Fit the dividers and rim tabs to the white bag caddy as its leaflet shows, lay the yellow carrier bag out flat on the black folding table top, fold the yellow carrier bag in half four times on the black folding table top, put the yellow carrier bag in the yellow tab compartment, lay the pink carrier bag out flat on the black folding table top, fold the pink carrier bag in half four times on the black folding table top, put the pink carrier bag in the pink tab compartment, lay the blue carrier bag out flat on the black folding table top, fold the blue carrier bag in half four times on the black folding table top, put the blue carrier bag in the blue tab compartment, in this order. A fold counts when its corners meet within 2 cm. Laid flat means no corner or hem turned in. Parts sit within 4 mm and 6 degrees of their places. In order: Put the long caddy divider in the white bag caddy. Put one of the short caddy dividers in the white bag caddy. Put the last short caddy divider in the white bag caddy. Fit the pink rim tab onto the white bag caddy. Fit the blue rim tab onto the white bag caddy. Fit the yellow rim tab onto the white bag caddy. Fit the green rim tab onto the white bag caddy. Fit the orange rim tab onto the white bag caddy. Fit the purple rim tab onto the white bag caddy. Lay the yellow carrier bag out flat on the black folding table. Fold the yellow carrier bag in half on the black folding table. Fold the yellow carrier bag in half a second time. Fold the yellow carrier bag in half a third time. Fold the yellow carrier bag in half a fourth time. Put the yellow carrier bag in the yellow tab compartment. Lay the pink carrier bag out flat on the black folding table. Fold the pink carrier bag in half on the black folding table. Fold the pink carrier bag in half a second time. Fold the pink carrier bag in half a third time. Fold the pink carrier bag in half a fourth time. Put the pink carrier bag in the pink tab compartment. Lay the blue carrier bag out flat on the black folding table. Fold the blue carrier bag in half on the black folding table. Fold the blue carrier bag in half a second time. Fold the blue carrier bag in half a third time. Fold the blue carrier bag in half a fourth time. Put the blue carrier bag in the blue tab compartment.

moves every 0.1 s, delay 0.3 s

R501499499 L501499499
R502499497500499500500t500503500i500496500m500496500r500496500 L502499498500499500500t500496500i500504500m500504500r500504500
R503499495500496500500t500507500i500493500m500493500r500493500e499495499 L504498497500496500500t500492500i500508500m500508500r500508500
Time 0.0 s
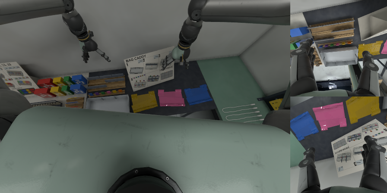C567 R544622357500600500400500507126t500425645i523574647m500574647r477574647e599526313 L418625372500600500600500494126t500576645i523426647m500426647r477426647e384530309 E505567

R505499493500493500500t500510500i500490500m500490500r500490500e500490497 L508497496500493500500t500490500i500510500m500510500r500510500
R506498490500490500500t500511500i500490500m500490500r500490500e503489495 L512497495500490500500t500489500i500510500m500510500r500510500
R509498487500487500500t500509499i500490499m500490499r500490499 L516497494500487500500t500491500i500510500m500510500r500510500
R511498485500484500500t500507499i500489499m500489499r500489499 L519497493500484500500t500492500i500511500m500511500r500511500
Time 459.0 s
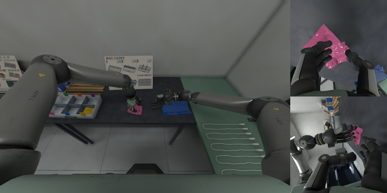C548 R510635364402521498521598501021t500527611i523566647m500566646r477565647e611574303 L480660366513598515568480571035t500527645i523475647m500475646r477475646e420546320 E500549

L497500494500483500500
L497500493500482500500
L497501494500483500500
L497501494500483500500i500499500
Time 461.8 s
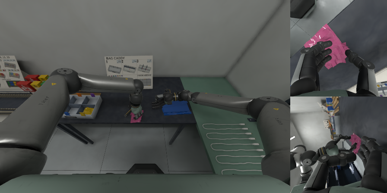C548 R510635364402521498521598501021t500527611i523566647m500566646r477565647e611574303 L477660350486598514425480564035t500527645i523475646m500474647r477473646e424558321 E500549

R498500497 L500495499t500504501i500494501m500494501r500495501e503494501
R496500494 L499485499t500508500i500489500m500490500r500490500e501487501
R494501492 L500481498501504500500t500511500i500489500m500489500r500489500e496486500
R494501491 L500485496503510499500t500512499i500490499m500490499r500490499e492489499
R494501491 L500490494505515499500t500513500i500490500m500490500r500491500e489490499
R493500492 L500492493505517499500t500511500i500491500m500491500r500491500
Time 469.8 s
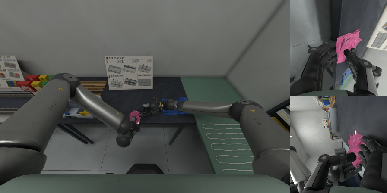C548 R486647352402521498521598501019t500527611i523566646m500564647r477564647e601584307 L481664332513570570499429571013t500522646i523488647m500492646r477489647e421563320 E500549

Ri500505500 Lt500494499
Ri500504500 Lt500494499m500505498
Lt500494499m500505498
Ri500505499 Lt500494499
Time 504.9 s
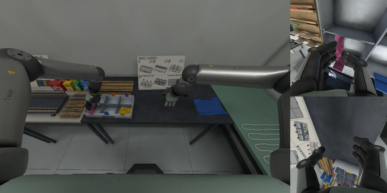C548 R535629362489590542502542409075t500453645i523545647m500546647r477545647e609543308 L399650355463592484593537498001t500510645i523489646m500491646r477490646e403538313 E500549

hold
hold
L500500500501500497500t500503500m500497500r500499500
L500501501501500495500t500507499i500497500m500493500r500495500e491506496
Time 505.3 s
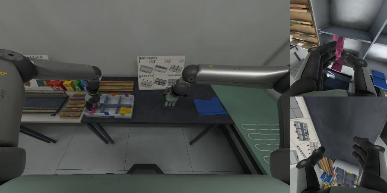C548 R535629362489590542502542409075t500453645i523545647m500546647r477545647e609543308 L400650355469594484595531498001t500510645i523489646m500491646r477490646e400538311 E500549

L500501501501500494500t500512499i500493500m500488500r500492500
L501501500501500494500t500512500i500491500m500489500r500490500e491507496
L502500500501501494500t500508500
L502500499501501493500m500497500
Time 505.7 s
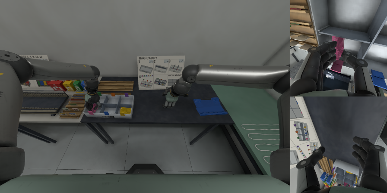C548 R535629362489590542502542409075t500453645i523545647m500546647r477545647e609543308 L400651355472595485596528498003t500511645i523489646m500490646r477490646e397538310 E500549

L503500498501500493500t500501500
L504500498502500494500r500499500e488508493
L504498499502500496500e490508494
L503495499502500498500e494503496
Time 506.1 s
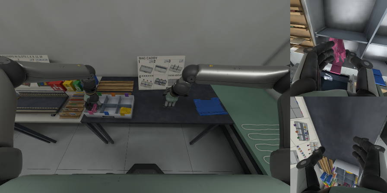C548 R535629362489590542502542409075t500453645i523545647m500546647r477545647e609543308 L401651356480597486598520498025t500522645i523480646m500479646r477481646e393540307 E500549

L504491499e496499497
L503490498501500499500e498496498
L504489499502500498500e497496497
L505488499502500498500
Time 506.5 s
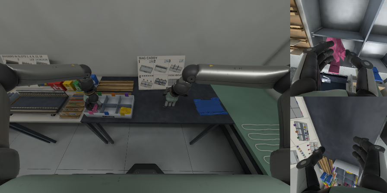C548 R535629362489590542502542409075t500453645i523545647m500546647r477545647e610543308 L403651356488599489599512498026t500523645i523479646m500479646r477479646e388541304 E500549

L506486498503501498500
L506484498503501498500
L504481498503500497500
L502479498502500497500
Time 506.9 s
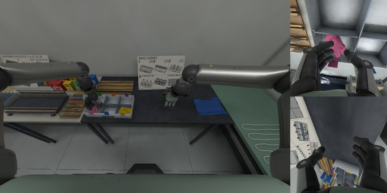C548 R535629362489590542502542409075t500453645i523545647m500546647r477545647e609543308 L404646356490599492600510498026t500523645i523479646m500479646r477479646e385539302 E500549

L500476499502500497500
L498473499502500496500
L498469499502500496500e493484488
L497468499502500497500e495483489
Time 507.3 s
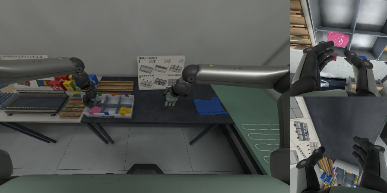C548 R535629362489590542502542409075t500453645i523545647m500546647r477545647e609543308 L406639355494600496600506498026t500523645i523479646m500479646r477479646e381536297 E500549

L498479498
L499493498500500499500
hold
hold
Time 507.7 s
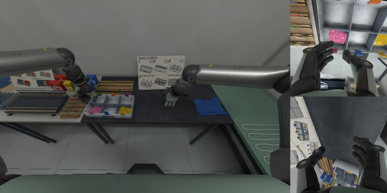C548 R535629362489590542502542409075t500453645i523545647m500546647r477545647e609543308 L405626356499600500600501498026t500523645i523479646m500479646r477479646e378529291 E500549

L501499499
R503499496t500503500i500497500m500497500r500497500 L502499498500499500500t500504500i500496500m500496500r500496500
R508500491499500499500t500506500i500493500m500494500r500493500 L503499497501497500500t500507500i500492500m500493500r500493500
R515501485498501499500t500509500i500490500m500490500r500490500 L505499496501493500500t500510500i500489500m500490500r500490500
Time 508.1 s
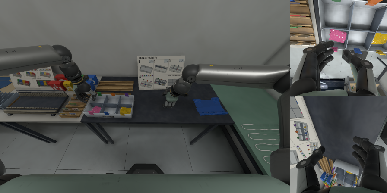C548 R535629362489590542502542409075t500453645i523545647m500546647r477545647e609543308 L405624355500600500600500498026t500523645i523479646m500479646r477479646e377529290 E500549

R522501479498501498500t500511500i500489500m500489500r500489500 L508499494501490499500t500512500i500488500m500489500r500488500
R528502473497501498500t500511500i500488500m500488500r500488500 L511499492501487499500t500512500i500488500m500488500r500488500
R531503469496501498500t500512500i500488500m500488500r500488500 L513499491502484498500t500513500i500488500m500488500r500488500
R533504467496501497500t500512500i500488500m500488500r500488500 L515499490502482498500t500513500i500488500m500488500r500488500
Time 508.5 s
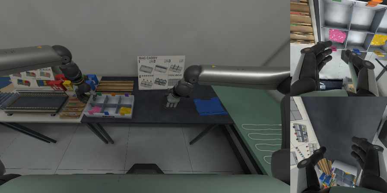C548 R538630359490591541502541409065t500457645i523540647m500541647r477540647e612543306 L406624355500600501600500503037t500528645i523473646m500473646r477474646e377529290 E500549

R533503468496501497500t500513500i500488500m500488500r500488500 L514499490502482498500
R531503469496501497500t500513500i500489500m500488500r500488500e520499476 L514500490502482498500
R527503473497501497500t500506500i500494500m500494500r500495500 L514500490502482498500
R521502479497501498500t500506500i500495500m500495500r500495500 L513500490502482498500
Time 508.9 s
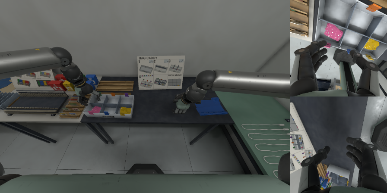C548 R551631347494593536502537407040t500470646i523526647m500527647r477527647e622544297 L411624352502600503596497526064t500541645i523459647m500460647r477460647e374531288 E500549

R515501485498501498500t500506498i500497499m500497499r500497499 L514500490502483498500
R509500491t500502500i500499500m500498500r500499500 L514499490502483498500
R503500496t500502500i500499500r500499500 L513500490501482498500
R500500498499500500500 L514500490501482498500
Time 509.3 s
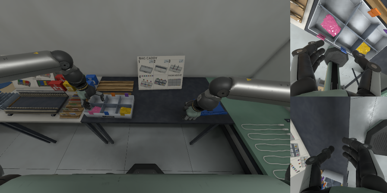C548 R563633335498595532502532405020t500480646i523517647m500517647r477517647e630544287 L417625348504600507585493552074t500547645i523455646m500455646r477455647e372533286 E500549

L514500490502482498500e502499502
R500499500 L514499490502482498500
L514499490502482498500
L514500490502482498500
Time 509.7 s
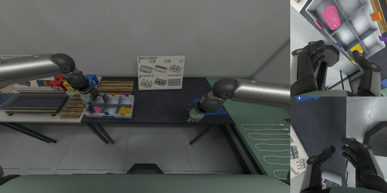C548 R566633333499595531502531405015t500483645i523515647m500515647r477515647e632544285 L424625344504599511568489572074t500547645i523455646m500455646r477455647e371534285 E500549

L514500490502483498500
L514500490502483498500
L514499490502482498500
L513499490502482498500
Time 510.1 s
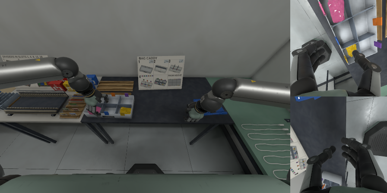C548 R566633333499595531502531405014t500483645i523515647m500515647r477515647e632544286 L429625341503599515548486586074t500547645i523455646m500455646r477455647e372534286 E500549

L513500490501483498500
L512500491501485498500e509496509
L510500493501488499500
L506499495501491499500
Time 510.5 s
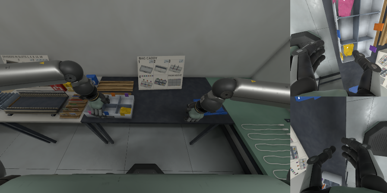C548 R566633333499595531502531405014t500483645i523515647m500515647r477515647e631544286 L435625337502598519523482596074t500547645i523455646m500455646r477455647e373534289 E500549

L504499496501495499500
L502500498500497500500
hold
L500499499500500500500
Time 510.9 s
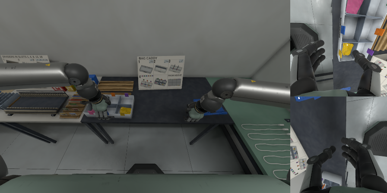C548 R566633333499595531502531405014t500483645i523515647m500515647r477515647e631544286 L440625334500598520501480598074t500547645i523455646m500455646r477455647e376533292 E500549

hold
hold
hold
hold
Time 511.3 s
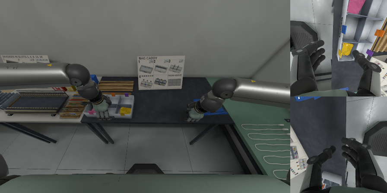C548 R566633333499595531502531405014t500483645i523515647m500515647r477515647e631544286 L441626333499598520498480598074t500547645i523455646m500455646r477455647e377533292 E500549

R501499499
hold
hold
hold
B500498500
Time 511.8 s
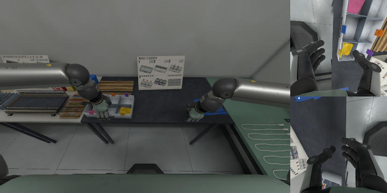C548 R566633333499595531502531405014t500483645i523515647m500515647r477515647e632544285 L441625333499598521498479598074t500547645i523455646m500455646r477455647e377533292 E500549

B500490500
B500478500
B499466501
B499456500
B499447500
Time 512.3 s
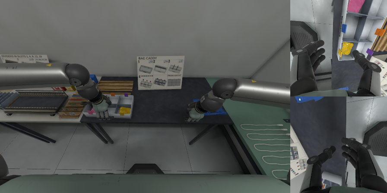C548 R567633333500595531502531405014t500483645i523515647m500515647r477515647e633544285 L441626333500598521498479598074t500547645i523455646m500455646r477455647e378533292 E500549

B500441500
B500438501
B499436501
B499437500
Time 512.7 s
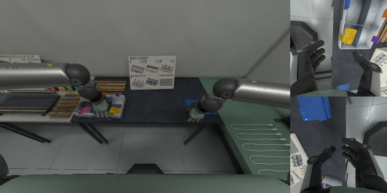C548 R566633333499595531502531405014t500483645i523515647m500515647r477515647e629545285 L441625333499598521498479598074t500547645i523455646m500455646r477455647e374533293 E500549

B499441500
B499446500
B500455500
B500465500
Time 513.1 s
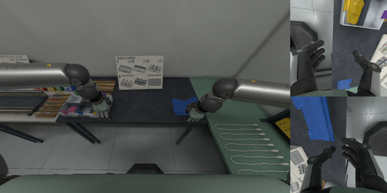C548 R566633333499595531502531405014t500483645i523515647m500515647r477515647e631544285 L441625333499598521498479598074t500547645i523455646m500455646r477455647e377533292 E500549

B500476500
B500488500
hold
hold
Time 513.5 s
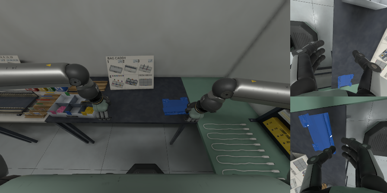C548 R565633333499595531502531405014t500483645i523515647m500515647r477515647e630544286 L440625333499598521498479598074t500547645i523455646m500455646r477455647e375533292 E500549

hold
hold
hold
hold
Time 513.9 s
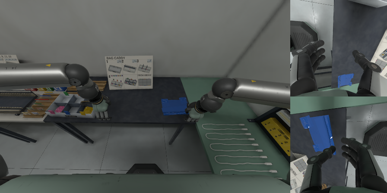C548 R566633333499595531502531405014t500483645i523515647m500515647r477515647e632544286 L441626333500598521498479598074t500547645i523455646m500455646r477455647e377533292 E500549

hold
hold
R498502507501500500500 L502501497
R498505516 L506502495501500499500
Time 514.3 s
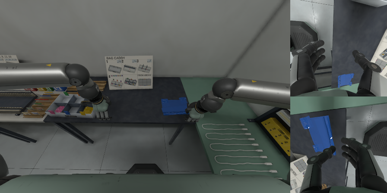C548 R566633333499595531502531405014t500483645i523515647m500515647r477515647e631544285 L441625333499598521498479598074t500547645i523455646m500455646r477455647e377533292 E500549

R497508527502500500500 L510504494502501498500
R496510536503499501500 L511505493502501498500
R495512541504499501500 L513506492503501498500
R495513543504499501500e486506519 L516507490503501497500
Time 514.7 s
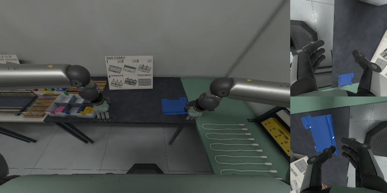C548 R565635339499595532502532405014t500483645i523515647m500515647r477515647e631545287 L443626333500598522498478598074t500547645i523455646m500455646r477455647e377533293 E500549

R495513545504499501500e484506521 L518508488503501496500
R495513545504500500500e481507521 L519509487504501496500
R495514545504500500500e481509520 L520509487504501497500e510507511
R495513544504499501500e481510518 L519508489503501497500e509503511
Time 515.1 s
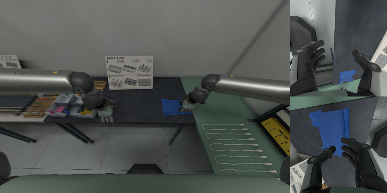C548 R563640355498593536503536407014t500483645i523515647m500515647r477515647e625548294 L448629330504597525499475597074t500547645i523455646m500455646r477455647e379535295 E500549

R497519538504499501500e481513516 L517507489503501497500
R498526530e480516516 L515508489503501497500
R499523520 L512505492502501497500
R499520512 L509504493502501498500
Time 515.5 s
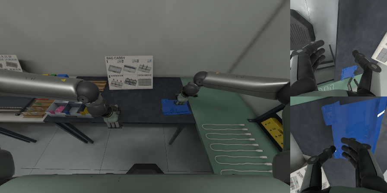C548 R561646375497592540503540408014t500483645i523515647m500515647r477515647e617551303 L457633325509595530499470595074t500547645i523455646m500455646r477455647e383538299 E500549

R499515504 L507502495
R500511500 L506502496501501499500
R500506499 L503501497
R500501499
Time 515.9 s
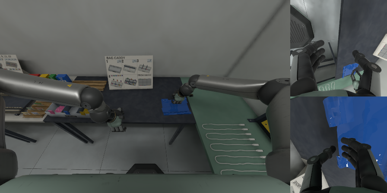C548 R560657385496591542503542409014t500483645i523515647m500515647r477515647e610557308 L463636321513593534499466594074t500547645i523455646m500455646r477455647e386540302 E500549

hold
Ri500501500
hold
hold
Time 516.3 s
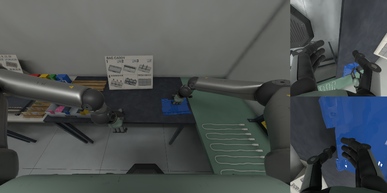C548 R560660386496591542503542409014t500483645i523514647m500515647r477515647e610559308 L464636321514593534499466594074t500547645i523455646m500455646r477455647e387541303 E500549

R500500499
hold
Rm500501500
Ri500502501
R500501499
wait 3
R498500499i500503501
R490500498
R482500498r500501500
R478500497m500502501
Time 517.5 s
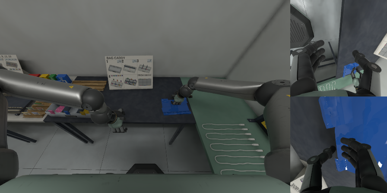C548 R560660386496591542503542409013t500483645i523514646m500514646r477515646e610559308 L464636321514593534499466594074t500547645i523455646m500455646r477455647e386541303 E500549

R476500497i500504502
R476500497500501500500
R476500497
R475500497
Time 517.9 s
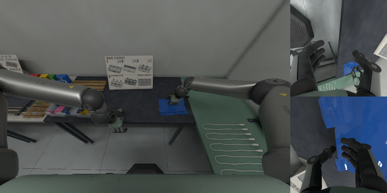C548 R552660385496591542503542409013t500483645i523514646m500515646r477515646e606559310 L464636321514593534499466594074t500547645i523455646m500455646r477455647e386541303 E500549

R476501496i500504501
R476501496
R476500497
R476500497
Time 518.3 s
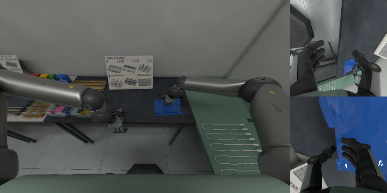C548 R543660384497591542502542409014t500483645i523515647m500515647r477515646e600561314 L464636321514593534499466594074t500547645i523455646m500455646r477455647e387541303 E500549

R476500497501501501500
R476500497
R476500497
R476500496
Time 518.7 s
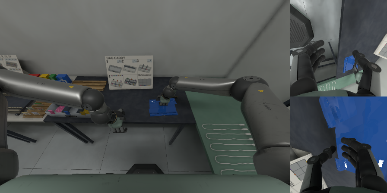C548 R532660382497591542502542409014t500483645i523515647m500515647r477515646e593562317 L464636321514593534499466594074t500547645i523455646m500455646r477455647e387541303 E500549

R476500496
R476500495500501500500
R477500495
R477500494m500501500
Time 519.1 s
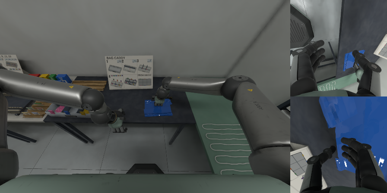C548 R522660381497591542502542409014t500483645i523515647m500515647r477515646e586563320 L464636321514593534499466594074t500547645i523455646m500455646r477455647e387541303 E500549

R477500494
R476500494
R476500494
R477500493
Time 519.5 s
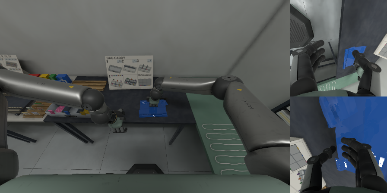C548 R512660379497591542501542409014t500483645i523515647m500515647r477515646e578565322 L464636321514593534499466594074t500547645i523455646m500455646r477455647e387541303 E500549

R479500493
R481500494
R484500495
R492500497
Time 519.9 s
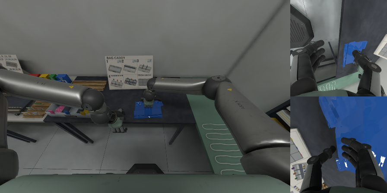C548 R502660377497591542501542409015t500483645i523515647m500516647r477515646e570566323 L464636321514593534499466594074t500547645i523455646m500455646r477455647e387541303 E500549

hold
hold
Rm500500501
Rm500499500
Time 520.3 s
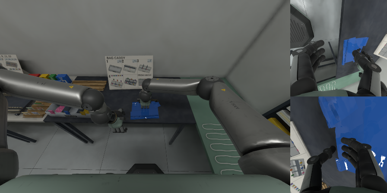C548 R497660375497591542501542409014t500483645i523515647m500515647r477515646e564567323 L464636321514593534499466594074t500547645i523455646m500455646r477455647e387541303 E500549

Rm500499500
Rm500501500
R501500493m500501500
R501500485
R501500478
